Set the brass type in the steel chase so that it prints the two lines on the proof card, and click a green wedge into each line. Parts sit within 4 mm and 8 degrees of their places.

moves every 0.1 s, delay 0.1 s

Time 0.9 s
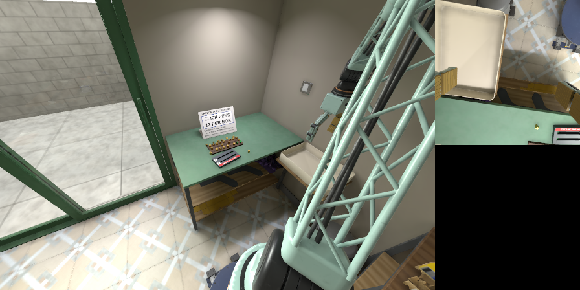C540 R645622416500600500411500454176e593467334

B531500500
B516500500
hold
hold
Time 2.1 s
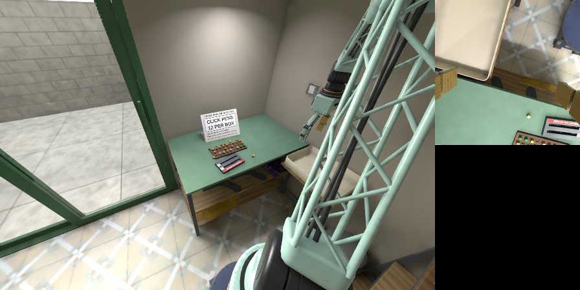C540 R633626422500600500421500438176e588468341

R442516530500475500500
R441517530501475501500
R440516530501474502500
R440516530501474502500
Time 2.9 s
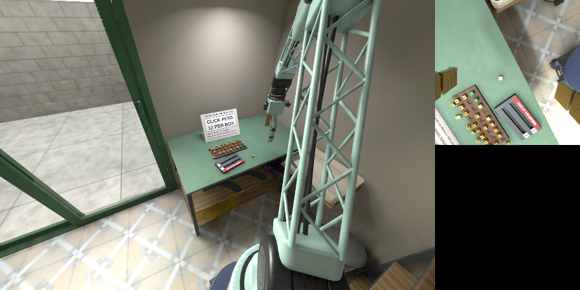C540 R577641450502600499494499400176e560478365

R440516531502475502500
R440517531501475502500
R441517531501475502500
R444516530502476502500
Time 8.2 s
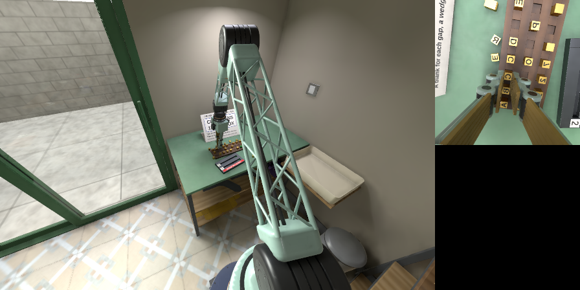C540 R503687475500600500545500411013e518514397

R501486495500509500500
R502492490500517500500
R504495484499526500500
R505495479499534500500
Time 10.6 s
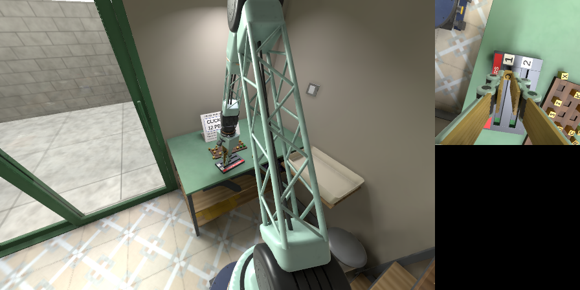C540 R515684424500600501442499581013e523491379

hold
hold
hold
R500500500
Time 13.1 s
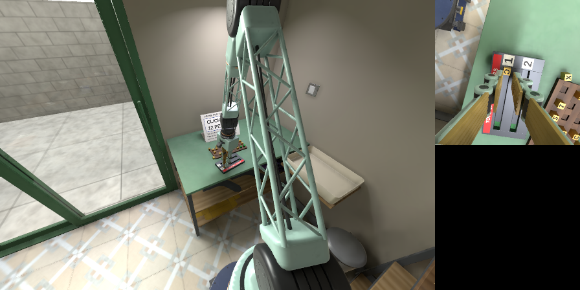C540 R516686426500600500438500578019e523493381

R515493543500475500500
R518497550500471499500
R520500553500469499500
R520500555501468500500
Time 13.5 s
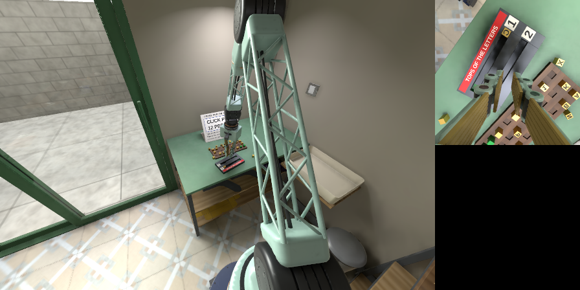C540 R523684446500600499412501547019e528497385

R520501555502468500500
R520501555503468500500
R520501555503469500500
R521501555502469500500
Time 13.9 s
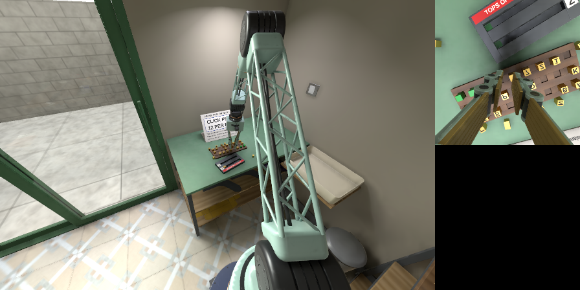C540 R531684470499600498400499499019e535507394

R520501555503469500500
R518503552503470500500
R517505546503473499500
R513507537503479499500
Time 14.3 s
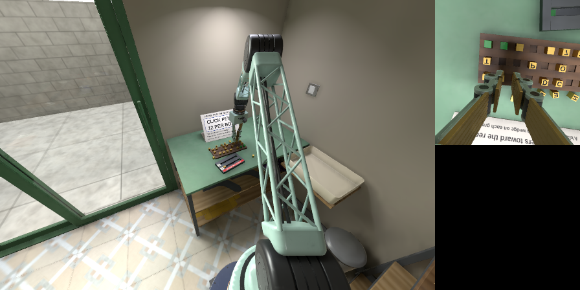C540 R540684493499600497411498454019e541522404

R509507526503485500500
R505504514503492500500
hold
hold
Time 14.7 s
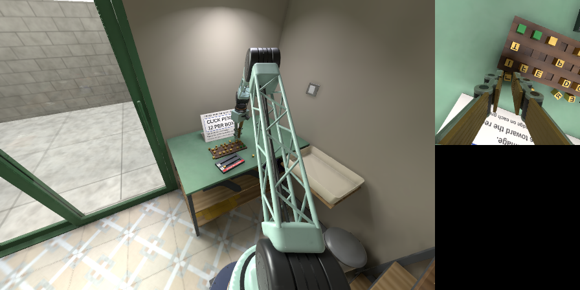C540 R543686503499600498422498438019e543532409

R499500500502501499500
hold
hold
hold
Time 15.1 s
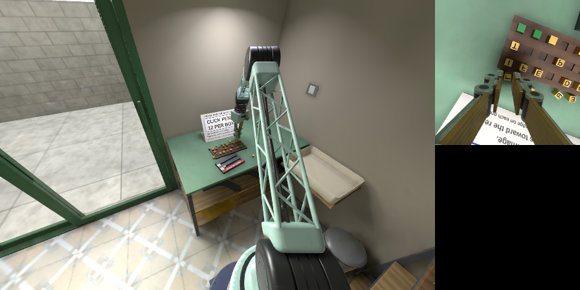C540 R543686503500600500421500438019e543531409

R500500500
R500502500
R500507500
R500511500
R500511500
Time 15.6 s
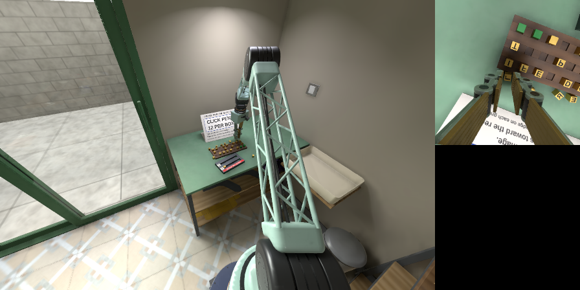C540 R543687503500600500421500438019e543531409

R500508500
R500505500
R500503500500500500481
hold
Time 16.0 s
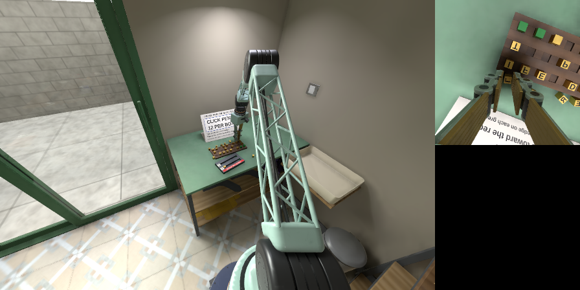C540 R543691503500600500421500438019e543534410

hold
hold
hold
hold
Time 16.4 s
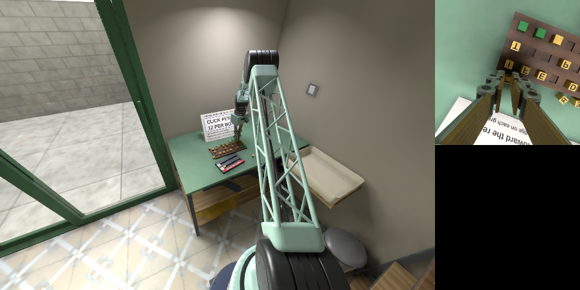C540 R543691503500600500421500438013e543534410

R500497500
R500492500
R500487500
R500482500
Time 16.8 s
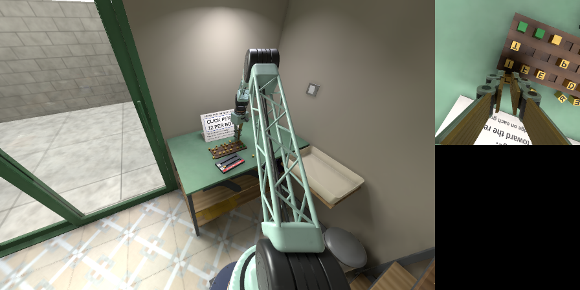C540 R543689503500600500421500438013e543533410

R498481494500497500500
R494483483500491500500
R490487469499483500500
R486490456499475500500
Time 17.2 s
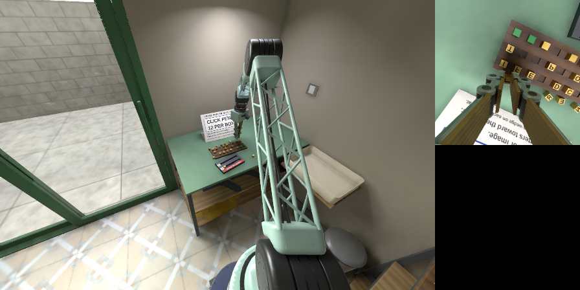C540 R541681495500600501431501428013e541521403

R482493446499470500500
R480497440498467500500
R480500438497465500500
R479500437496465500500
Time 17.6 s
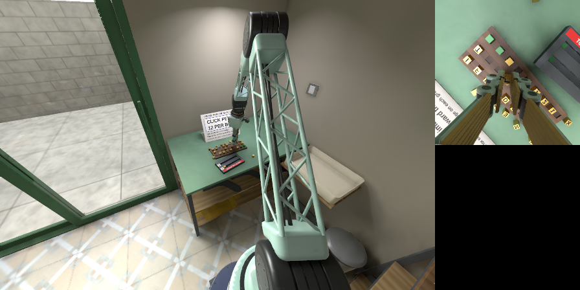C540 R534680473500600503468503405013e537508395

R479500437496465500500
R480500437497464500500
R481501440497466500500
R482503444497468500500
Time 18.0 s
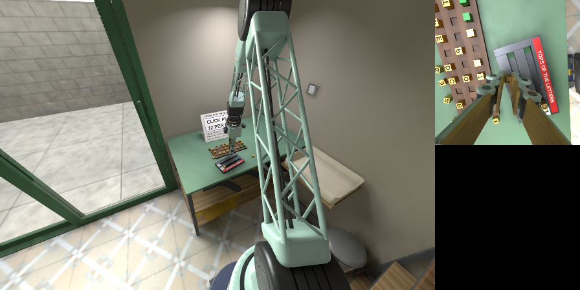C540 R525680446500600503522503402013e531495384

R484506452496473500500
R488508464497480500500
R493511478497487500500
R497512492
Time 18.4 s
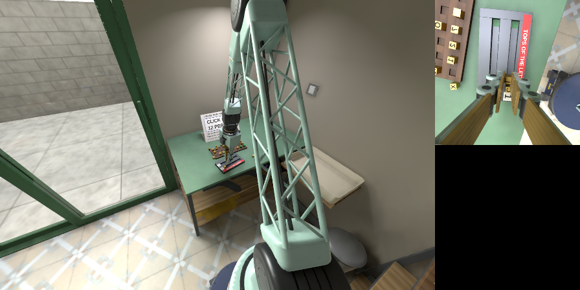C540 R519682427501600502556501417013e525490378

R500509500
hold
R500500500
R500500500501500501500
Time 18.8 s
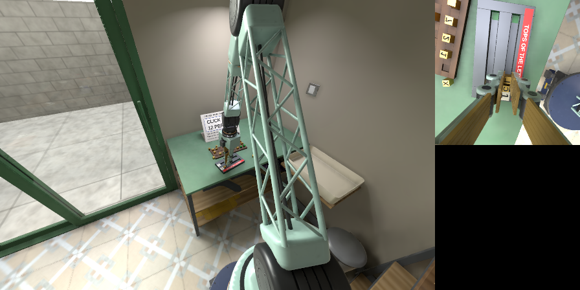C540 R518685426500600499557499418013e525492381

hold
hold
hold
hold
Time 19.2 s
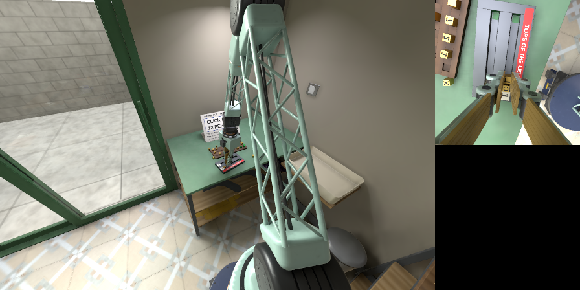C540 R518685426499600500557500418013e525492381

hold
R500502500
R500504500
R500505500
R500505500
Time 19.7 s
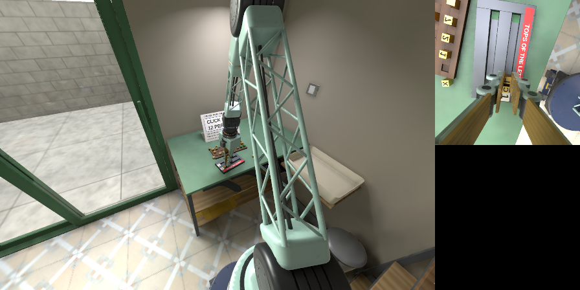C540 R518687426500600500557500418013e525493382

R500505500
R499505499
R499504499
R499503499500500499510
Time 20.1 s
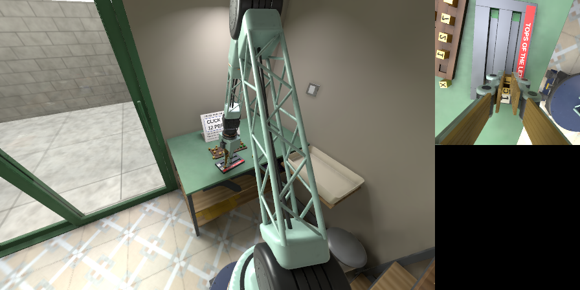C540 R518689426500600500557500418013e525494383

R500502499500500500506
R500501500500500500500
hold
hold
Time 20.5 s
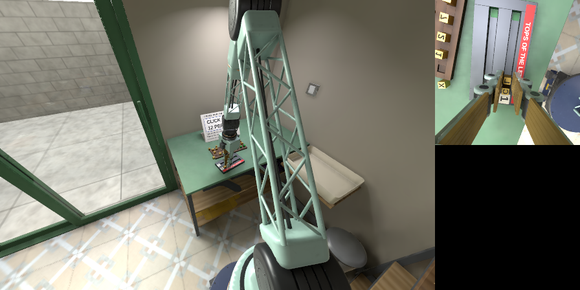C540 R518689426500600500558500418019e524495383

hold
R500495500
R500490502
R504488510
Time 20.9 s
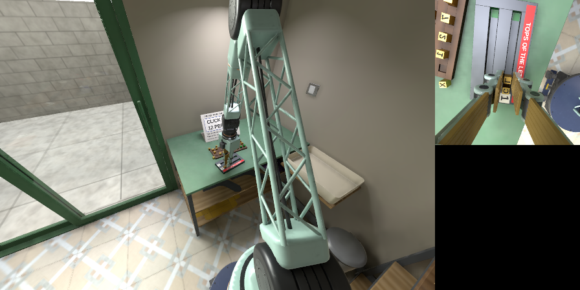C540 R518687426500600500557500418019e524493382

R509491521500501500500
R515493534499503500500
R518495545500503500500
R521498553500503500500
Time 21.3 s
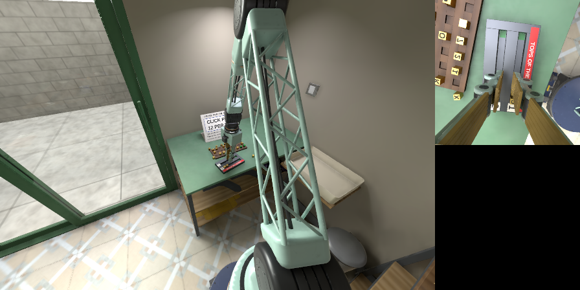C540 R523684437500600500555500417019e528494383

R523500556501503500500
R524501558501503500500
R524501557502504499500
R524501558502504499500
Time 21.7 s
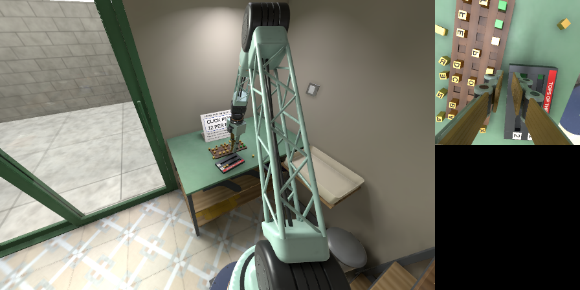C540 R534683465500600498550498414019e537506394

R523501557503503499500
R522503554503503499500
R520504548503503500500
R516506538503502500500
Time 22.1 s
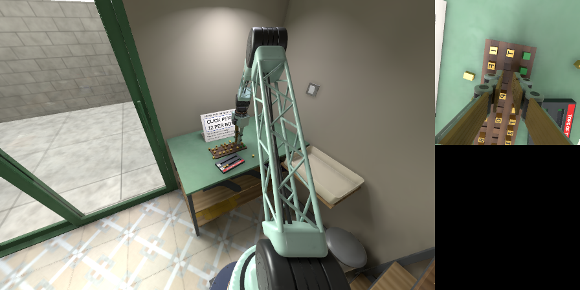C540 R542684486500600497547498412019e542517401

R511507527503502499500
R505505515
hold
hold
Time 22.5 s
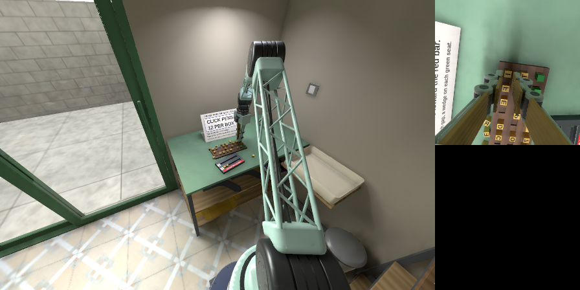C540 R547686496500600498545499410019e545526406

hold
hold
hold
hold
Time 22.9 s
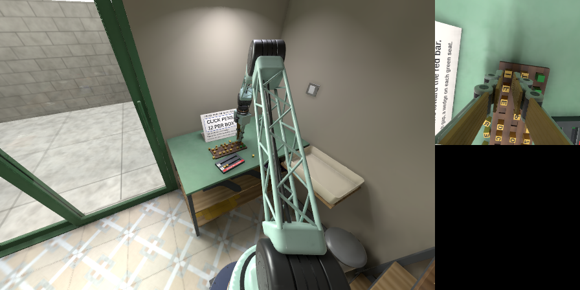C540 R546686496500600500545500411019e545525406

hold
R499500500
hold
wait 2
R500504500
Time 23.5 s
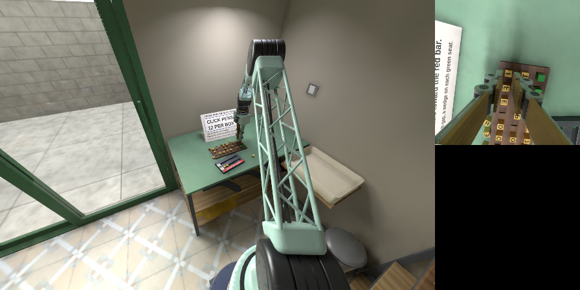C540 R546686496500600500545500411019e545525406

R500508500
R500509500
R500506500
R500504500
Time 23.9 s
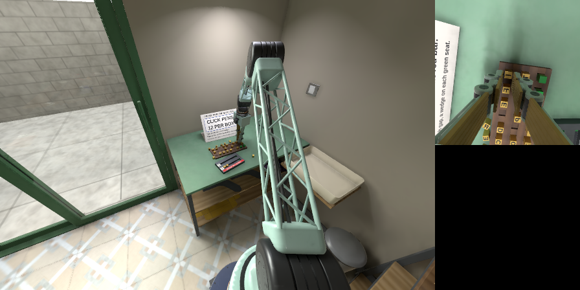C540 R546689496500600500545500411019e545527407

R500503500500500500481
hold
hold
hold
hold
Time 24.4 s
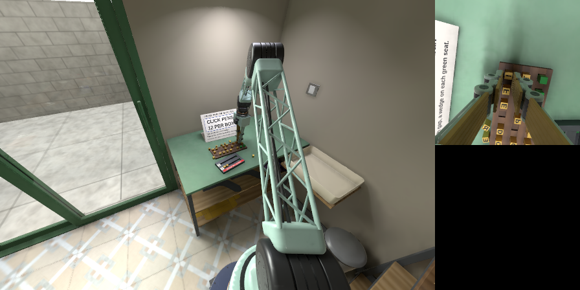C540 R546690496500600500545500411018e545528407

hold
hold
hold
R500499500
R500495500
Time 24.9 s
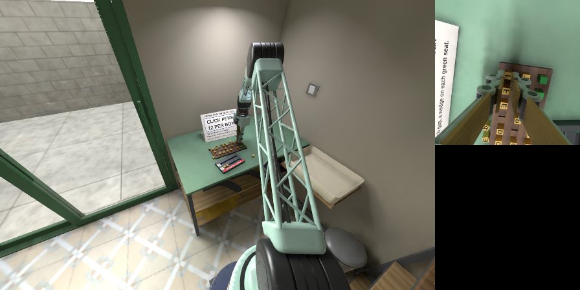C540 R546690496500600500545500411013e545528407

R500490500
R500484500
R500481499500501500500
R498484494500508500500
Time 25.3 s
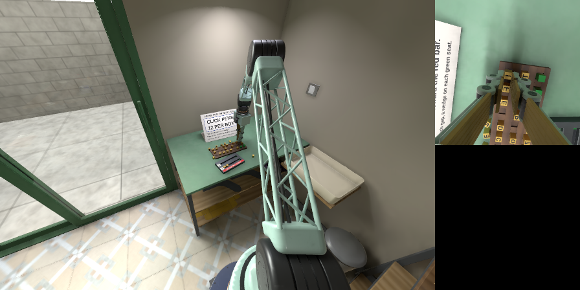C540 R546686496500600500545500411013e545525406

R495492487499517500500
R492496479499527500500
R491495473499534500500
R490495470499537500500
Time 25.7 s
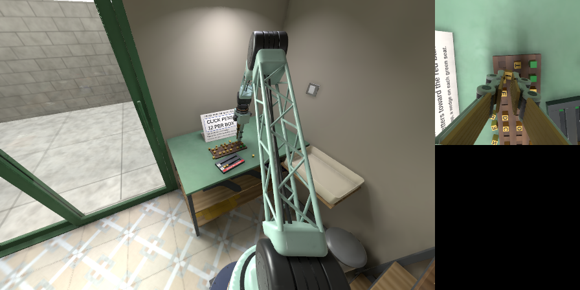C540 R544681489500600500513500401013e543516400

R489497471499538500500
R489499470498537500500
R490499471498537500500
R490500471499537501500
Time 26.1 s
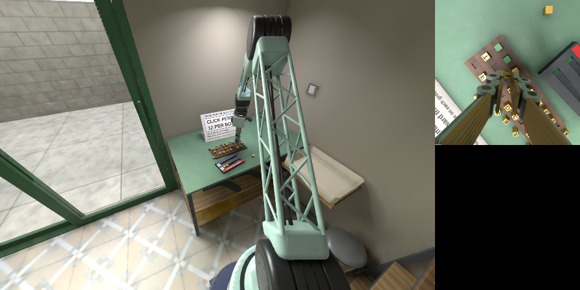C540 R540680477500600501463501407013e540509396

R489500471499537501500
R490500471498537500500
R490499471498538500500
R489499470498537500500
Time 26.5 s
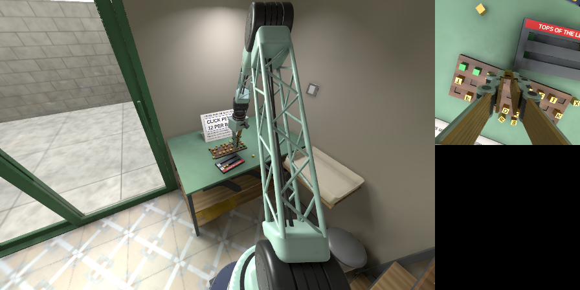C540 R535680464500600501418501443013e538502391

R489500471499537501500
R490500471499537501500
R490500470498537501500
R489500471498538500500
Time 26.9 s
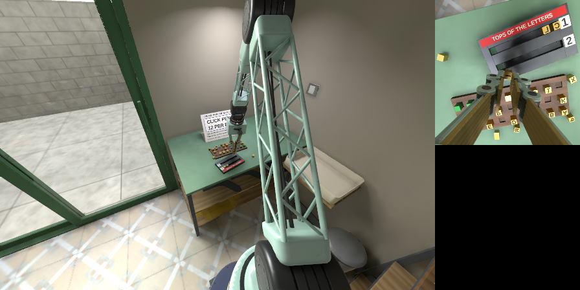C540 R530680449500600501400500504013e534495385

R489501471498538500500
R490503471498537500500
R491504472499536500500
R491505474499532501500
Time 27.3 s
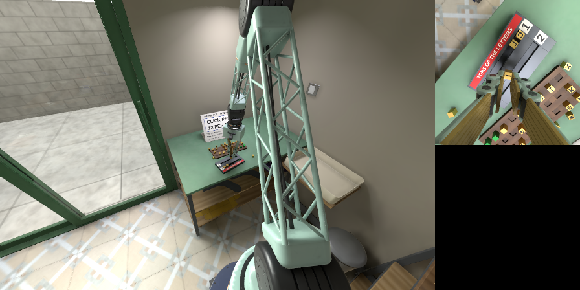C540 R526681438500600501415500553013e531492382

R493506480499525501500
R496508488499516500500
R498510495
R500509500
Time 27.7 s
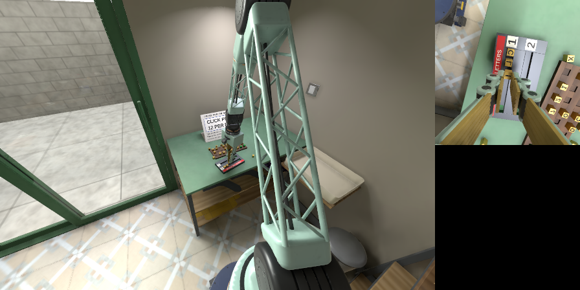C540 R523683429500600501442500581013e528491380

hold
R500500500500500501500
hold
hold
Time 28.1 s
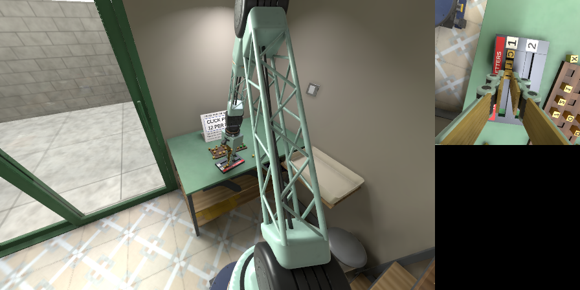C540 R523686429500600500442500582013e528493382

hold
R500501500
R500503501
R501504501
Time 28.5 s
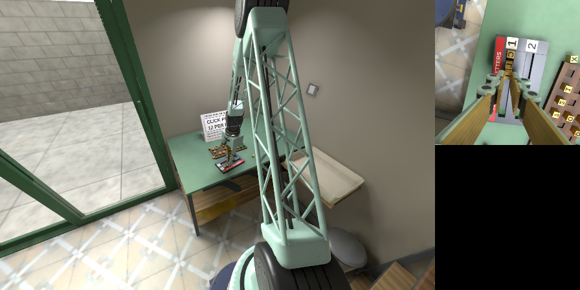C540 R523686429500600500442500582013e528493382

R501505500
R500506499
R499506499
R498504499
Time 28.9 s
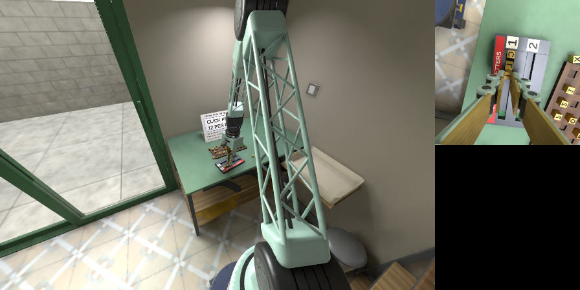C540 R523689429500600500442500582013e528495384

R497502499
R497501498
R496500498
R496500498
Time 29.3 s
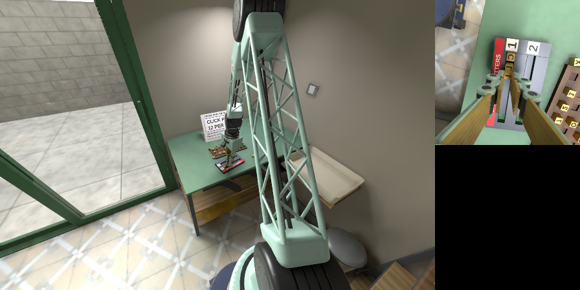C540 R522689428500600500442500582013e527496384

R496500498
R497501498500500500510
R498501499500500500506
hold
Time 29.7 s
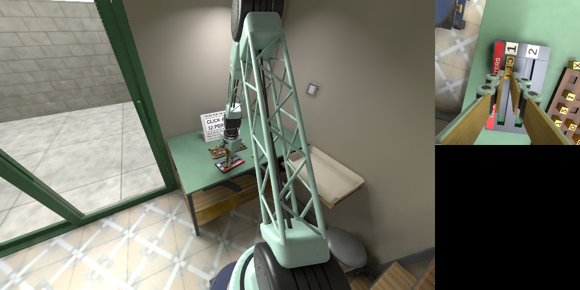C540 R521690428500600500442500582018e526496384

hold
hold
hold
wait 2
R500495500
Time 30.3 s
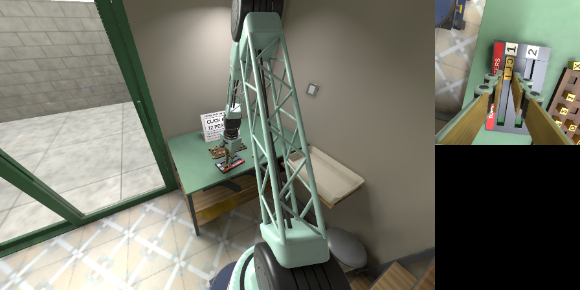C540 R520690428500600500442500582019e526496384

R499490502
R498486511500501500500
R496487524500502500500
R493491539500504500500
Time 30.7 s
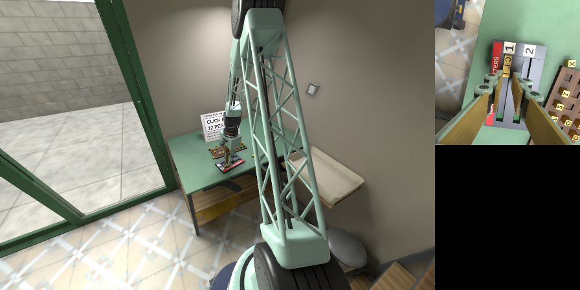C540 R520686430500600500443500582019e526493382

R490497550500505500500
R488501559500505500500
R488501563501505500500
R488501561502505500500
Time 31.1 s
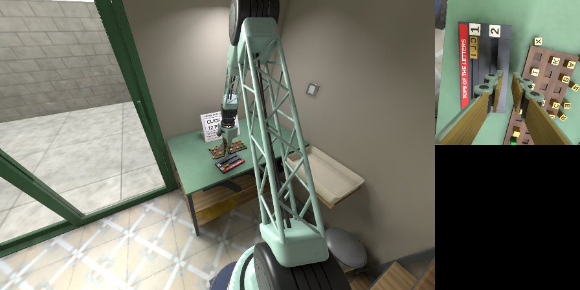C540 R516683450500600499449501586019e525500388

R489502555502505500500
R492505543
R495508531503502501500
R498506516
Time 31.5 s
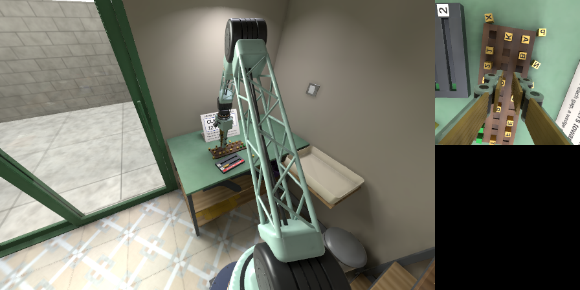C540 R511684474501600497454503589019e522513397

R500502505
hold
hold
hold
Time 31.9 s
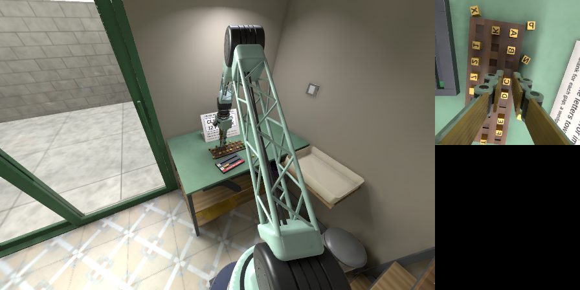C540 R510686478500600499455501589019e522515399

hold
R500504500
R500507500
R500508500
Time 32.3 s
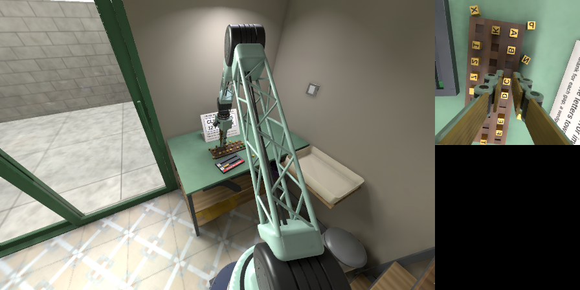C540 R510686478500600500455500589019e522515399

R500506500
R500503500
R500502500500500500481
hold
